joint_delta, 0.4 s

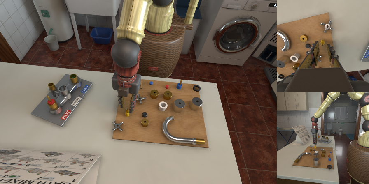R joints 14 16 32 91 1 42 -3, 576 -129 90, -1 1 -100, -19 -98 -1, 28. Torso joints 205. Camera 952 -96 686, -60 1 -80, -5 100 5

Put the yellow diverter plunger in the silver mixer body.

R499526514491500468500500
